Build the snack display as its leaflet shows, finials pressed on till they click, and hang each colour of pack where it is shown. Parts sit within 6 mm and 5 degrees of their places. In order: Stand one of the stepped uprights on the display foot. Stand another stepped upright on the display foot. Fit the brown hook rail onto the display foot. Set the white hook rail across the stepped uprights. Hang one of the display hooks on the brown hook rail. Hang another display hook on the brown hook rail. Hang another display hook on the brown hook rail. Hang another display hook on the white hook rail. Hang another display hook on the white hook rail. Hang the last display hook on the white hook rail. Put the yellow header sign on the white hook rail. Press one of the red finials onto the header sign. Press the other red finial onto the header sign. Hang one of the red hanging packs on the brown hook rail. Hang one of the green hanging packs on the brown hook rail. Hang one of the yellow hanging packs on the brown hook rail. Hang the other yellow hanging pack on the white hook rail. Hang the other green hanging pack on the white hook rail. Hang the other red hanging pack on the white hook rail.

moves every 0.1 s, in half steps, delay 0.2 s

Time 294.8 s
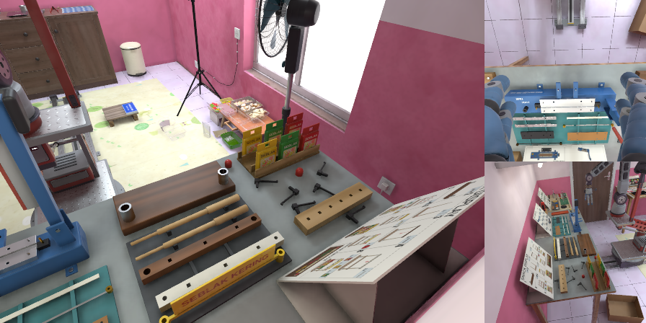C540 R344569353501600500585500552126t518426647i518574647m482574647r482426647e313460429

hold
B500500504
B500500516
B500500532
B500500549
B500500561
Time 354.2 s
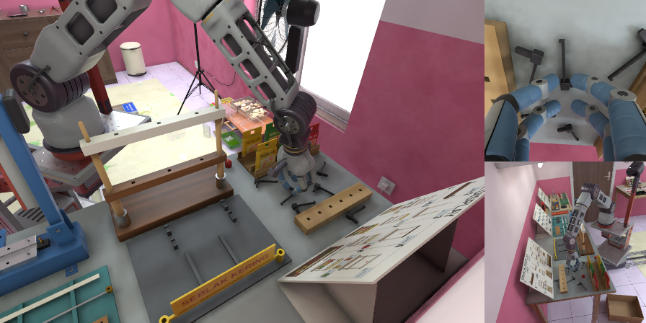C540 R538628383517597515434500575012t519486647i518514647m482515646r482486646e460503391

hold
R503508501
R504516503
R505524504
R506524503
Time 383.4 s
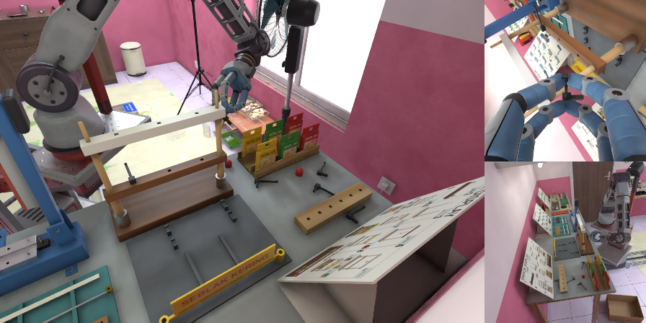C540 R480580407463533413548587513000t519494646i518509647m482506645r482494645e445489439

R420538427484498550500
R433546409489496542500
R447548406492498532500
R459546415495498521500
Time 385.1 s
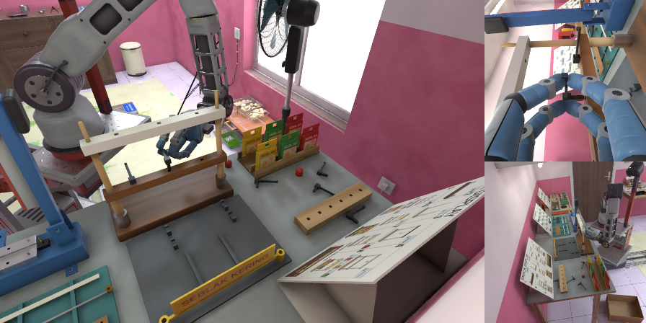C540 R453596380457502410502600501000t519494646i518509647m482506645r482494645e460503431

hold
hold
hold
R500508500
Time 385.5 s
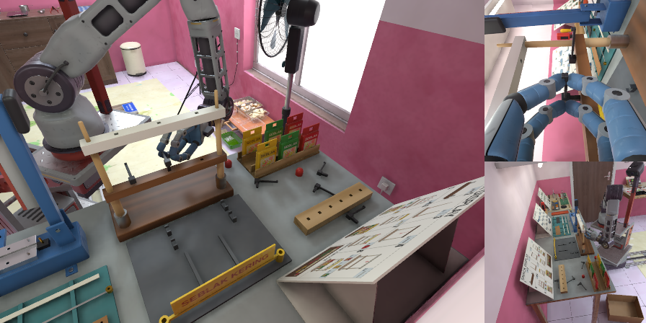C540 R453597380457502410502600501000t519494646i518509647m482506645r482494645e461504431

R498514501502498499500t500506498i500490496m500493497r500507497
R498516501t500502499i500496499m500498499r500502499
R498512501t500500499i500501500m500501500r500499500
R502510499t500499500
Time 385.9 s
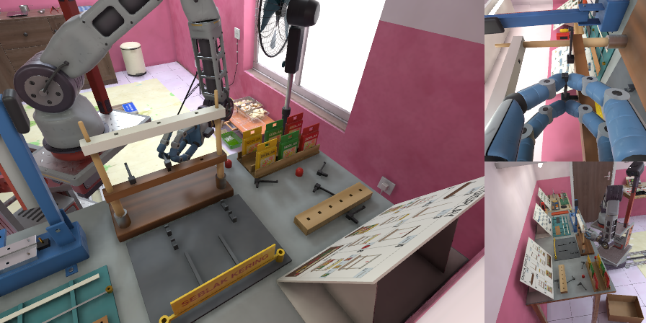C540 R453599380457503410502600502000t519494647i518509647m482506645r482494645e462505432

R500506500i500501500m500501500r500499500
R500504500t500499500i500501500r500499500
Rt500498500i500503500m500503500r500497500
R501502502t500493499i500506500m500506500r500494500
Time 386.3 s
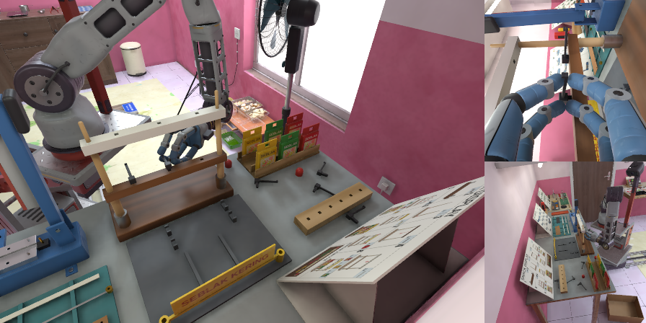C540 R453601380457503410502600502003t519491647i518510647m482508646r482492646e463506432

R503500505t500493499i500504500
R511500517500502500500m500505501r500496501
R522496532500504496500t500499500i500499500m500502501
R538492545502510487500t500502501i500499500
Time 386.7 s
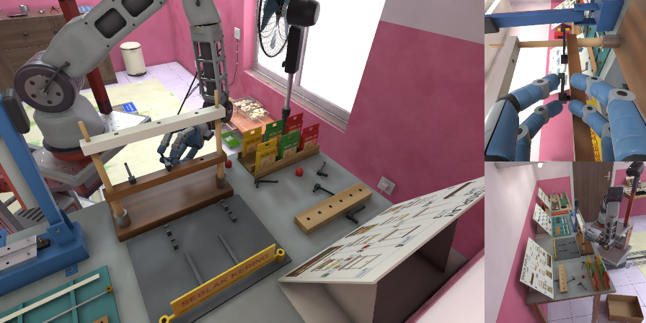C540 R453601381457503410502600502014t519484646i518515647m482513646r482487646e463507433

R553486551504516478500t500502500
R570480553506524465500t500501500
R579476553509530457500
R587476548509534450500
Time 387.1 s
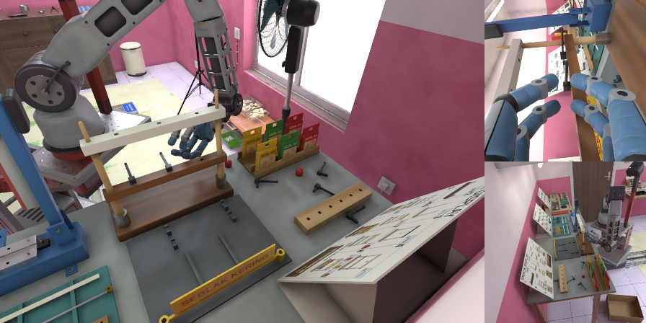C540 R462599390451509413513599503013t519485647i518514647m482514647r482486647e460504435

R596480544508536448500
R606484536508536448500
R614492530508536448500
R619498522508536448500
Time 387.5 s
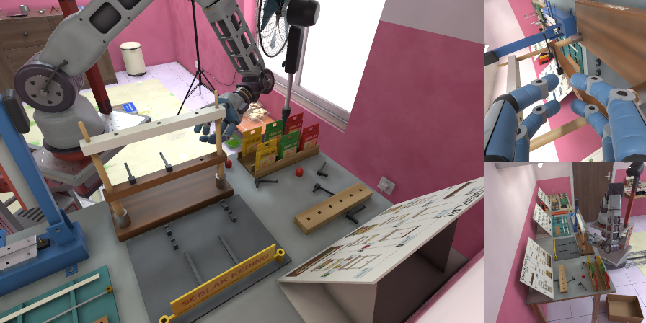C540 R480595400439534428547588502013t519486647i518514647m482514647r482486647e460502430

R625506517510536447500
R627508513510536447500
R630510510510536447500
R630516505508536448500
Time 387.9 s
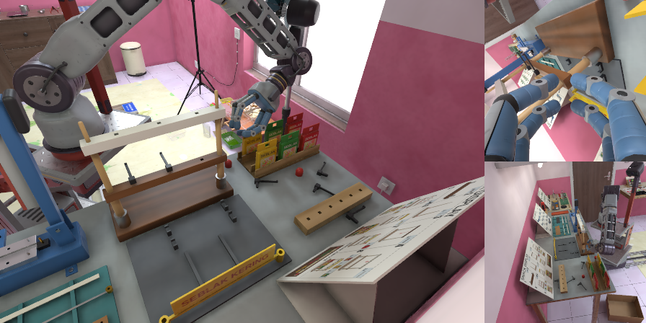C540 R504595405440560447574566491013t519485647i518514647m482514647r482486647e464507425

R626524503509534450500
R622540498510534451500
R615554495508532452500
R606574495508532452500
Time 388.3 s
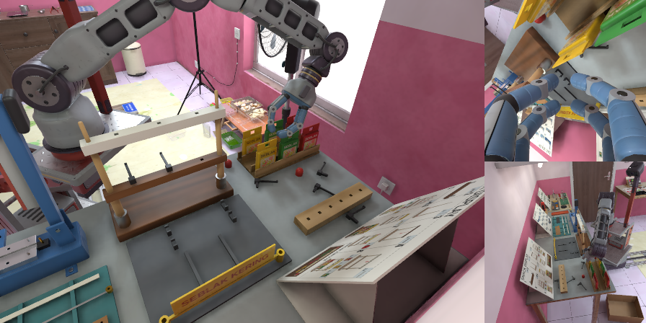C540 R530599407454581464588539474013t519485647i518514647m482514647r482486647e471518420

R598588500507530453500
R586592504507526458500
R575588505506522465500
R557574508505516475500
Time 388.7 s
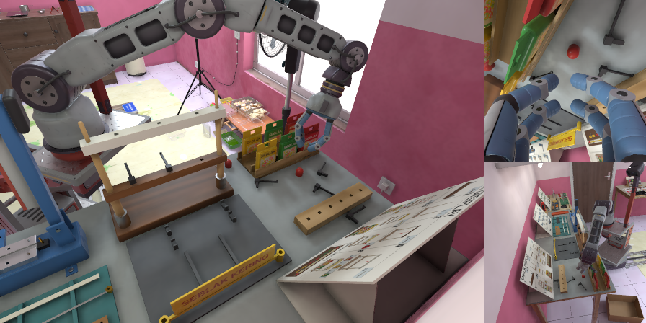C540 R551613407475594477589513456013t519485647i518514647m482514647r482486647e477530417

R540560508502510483500
R519534506
R508514502
hold
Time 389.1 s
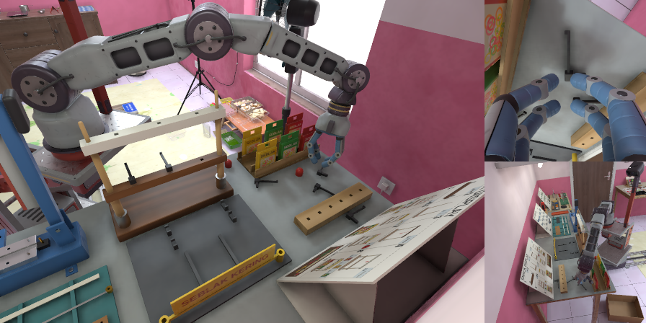C540 R563627409488597481585500447013t519485647i518514647m482514647r482486647e480539416

R500502500
hold
R499504498
R498514496
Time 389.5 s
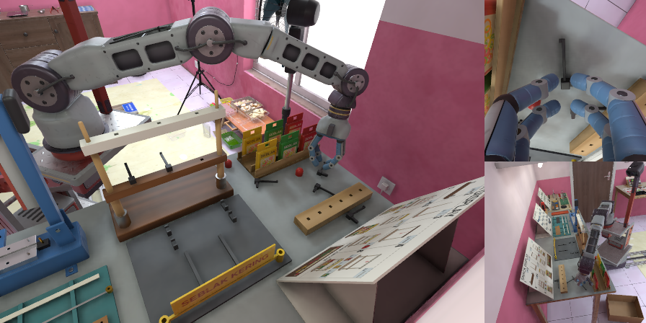C540 R563627409488598481585500447013t519485647i518514647m482514647r482486647e480539416

R497522495
R495526496
R495526496
R495524496502500499500
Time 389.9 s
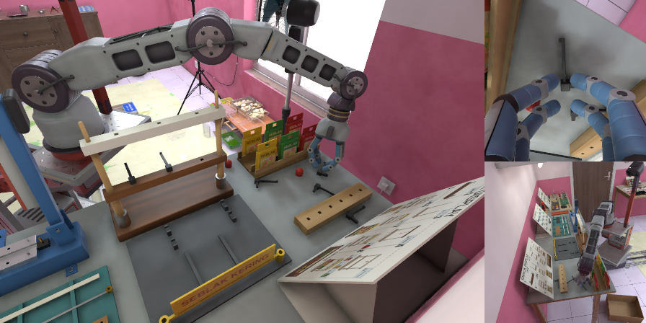C540 R562630408488598481585500447013t519485647i518514647m482514647r482486647e480540416

R497518495
hold
R500504500
Rt500502500i500498500m500498500r500502500
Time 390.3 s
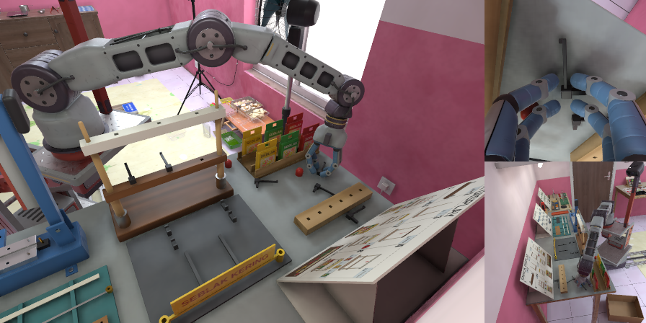C540 R562634408489598482585500447012t519485647i518514647m482514647r482486647e480541415

Rt500505500i500495500m500495500r500505500
Rm500495500
Rt500505500i500495500m500495500r500505500
Rt500505500i500495500m500495500r500505500
Rt500505500i500495500m500495500r500505500
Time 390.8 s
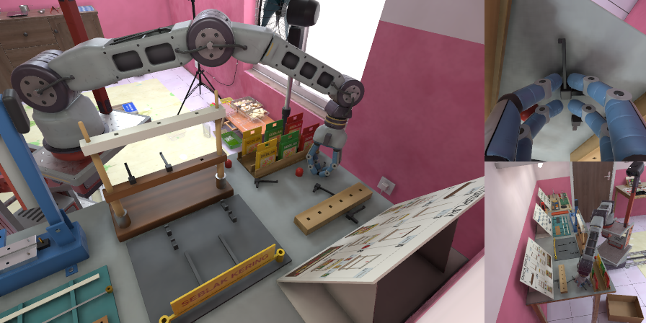C540 R562634408489598482585500447003t519490647i518510647m482509647r482490647e480540415

Rt500502499i500497499m500498499r500502499
Rt500504497i500492496m500493496r500506496
Rt500505497i500491496m500492496r500507496
Rt500507497i500491496m500492496r500508496
Rr500508497
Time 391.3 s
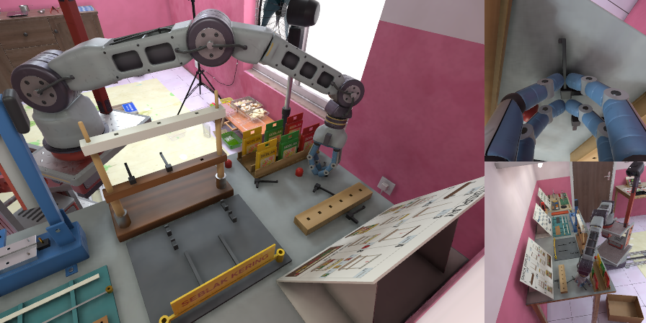C540 R562634408489598482585500447000t519492646i518508646m482506646r482494646e480540415

Rt500506498
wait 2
R500488500498498501500
R498474496498496501500
R492460481497486499500t500505498i500493497m500494498r500506498
R485458463496474500500t500504498i500495498m500496498r500504498
R481462435496460502500
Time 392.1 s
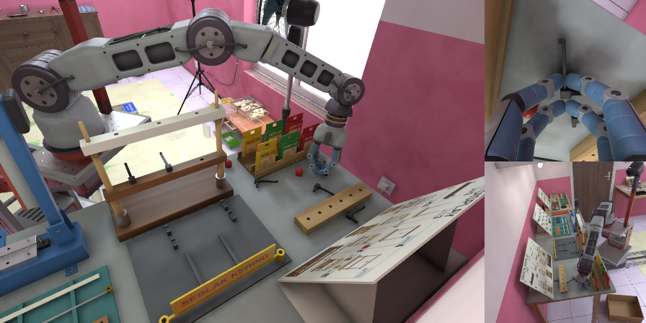C540 R562631407489598481586500449000t519492647i518508646m482506646r482494646e479537415

R483470414495450503500m500496498r500504498
R493478395492442502500
R507484390492438502500
R514494395492444502500
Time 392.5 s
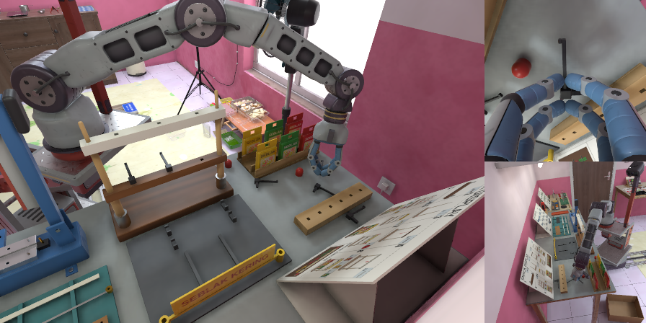C540 R558624393495597475597499476000t519492646i518508646m482506646r482494646e475524409

R515502410494452501500
R512512437496466500500
R509520457497478499500
R505522479498490501500
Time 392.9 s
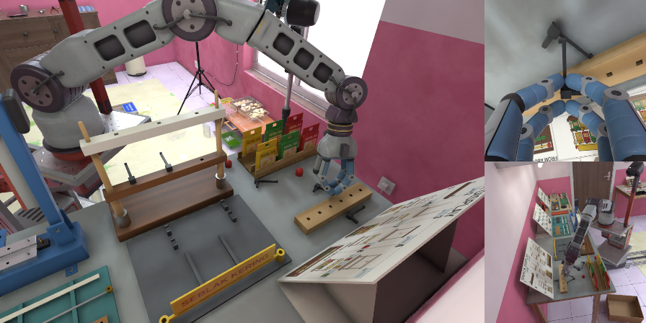C540 R561623373504595471599500513000t519492646i518508646m482506646r482494646e474523400

R501522493
R500514500
R500506500499500498500
hold
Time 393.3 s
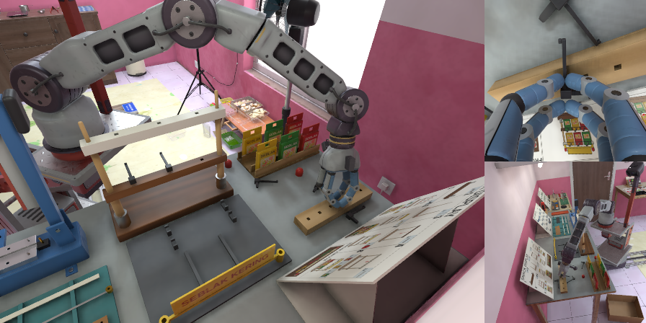C540 R562628369506595470598500519000t519492646i518508646m482506646r482494646e475526399

hold
R500502500t500503499i500496499m500496499r500504499
R500500500t500501500i500499500m500499500r500501500
Rt500499500i500501500m500501500r500499500
R500498500
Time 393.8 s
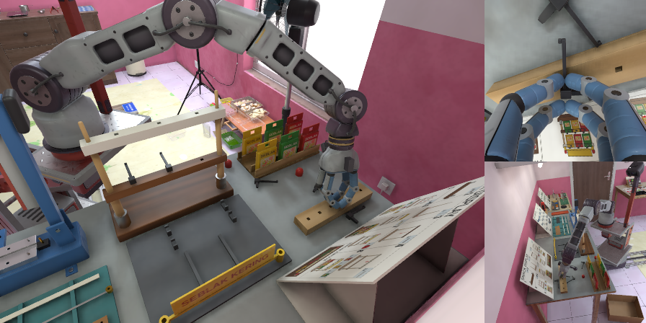C540 R562627369506595470598500520000t519492646i518508646m482506646r482493646e474525399

Rt500499500i500501500r500499500
R500496500t500499500i500501500m500501500r500499500
R500490504496500500500t500497500i500503500m500503500r500497500
R498482508490500499500t500496500i500504500m500506500r500495500
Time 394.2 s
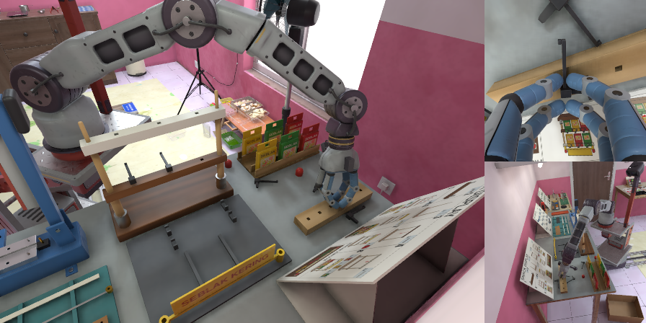C540 R562627369506595470598500519003t519490647i518510647m482508646r482492646e474525399

R496482518480500497500i500504500r500495500
R494484523471500493500t500498500m500504500r500496500
R494494535461500491500
R491498539454500491500
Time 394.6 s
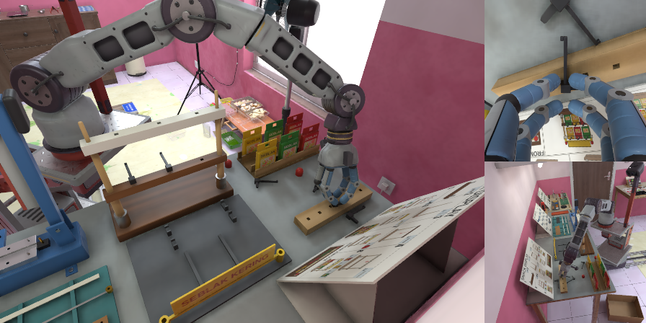C540 R561624371508592461598500519011t519486647i518513647m482513646r482488646e473522404

R493502538457500491500
R496502530464498492500
R498502517477500494500
hold
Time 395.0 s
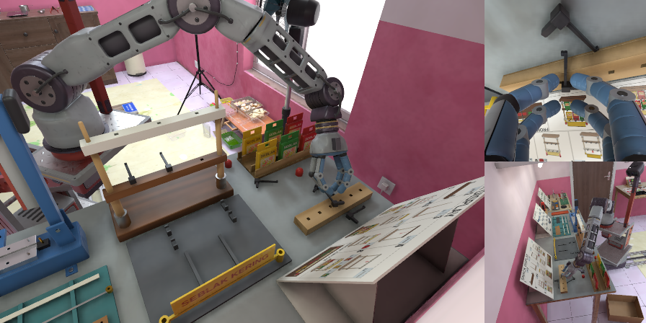C540 R560623377513577437598499519012t519486647i518514647m482514646r482486646e474523415

hold
hold
R500510500
R500520500500502500500
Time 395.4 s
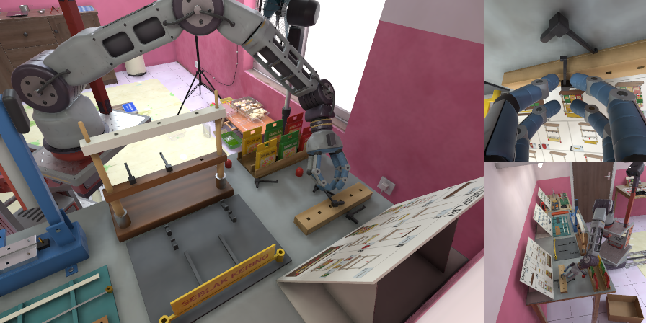C540 R560623379514571431598499519012t519486647i518514647m482514646r482486646e474524417

R500528500500504500500
R500526500500504500500
R500518500
hold
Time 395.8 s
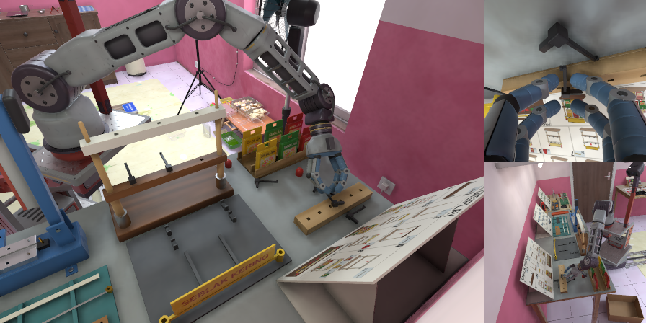C540 R560628379513571431598499517012t519486647i518514647m482514646r482486646e476527417

hold
Rt500502500i500498500m500499500r500501500
Rt500505500i500495500m500496500r500504500
Rt500505500i500495500
Rt500505500i500495500m500496500r500504500
Rt500505500i500495500m500496500r500504500
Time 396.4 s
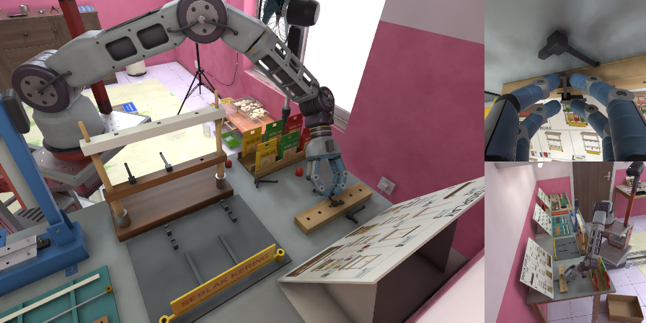C540 R560629379512571431599499517006t519489647i518511647m482512646r482488646e476528417

Rt500501500i500497500m500496501r500504501
Ri500499499m500496500r500504500
Rt500503499i500496499m500499500r500501500
Rt500507497i500492497m500495497r500505497
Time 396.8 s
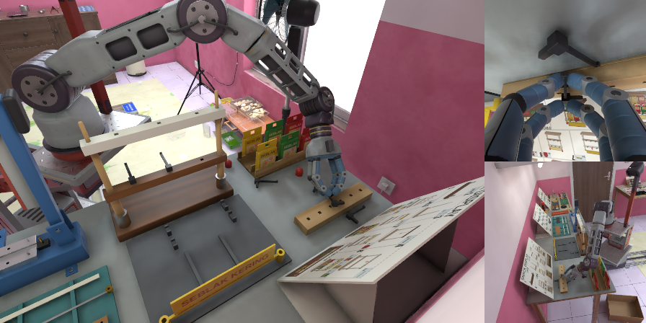C540 R560629379512571431599499517001t519491647i518509648m482508647r482492647e476528417

Rt500510496i500487495m500490495r500510495
Rt500510496i500486494m500490495r500510495
hold
hold
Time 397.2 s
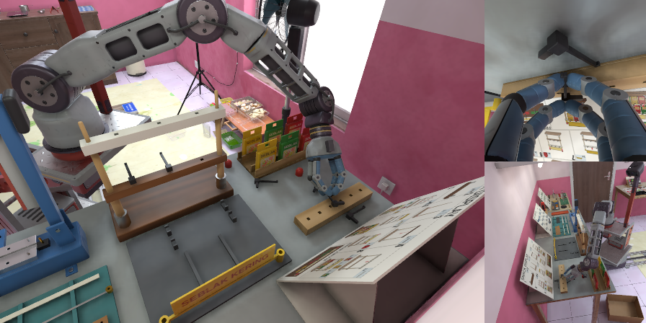C540 R560629379512571431599499517000t519493647i518508647m482506646r482494646e476528417

R498484501
R495464503499500503500
R485438506497500511500
R469426510494498519500
